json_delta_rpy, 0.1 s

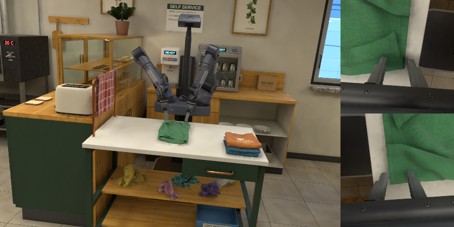R 341 -95 814, 6 22 -97, 100 4 7, 36. L 334 52 814, 7 -20 -98, -100 -4 -6, 39. Base. Camera 2509 166 1452, -96 -11 -27, -13 99 6

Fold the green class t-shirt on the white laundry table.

{"right": {"position": {"x": 0.0, "y": 0.2, "z": -4.0}}, "left": {"position": {"x": 0.2, "y": 0.4, "z": -3.4}}}
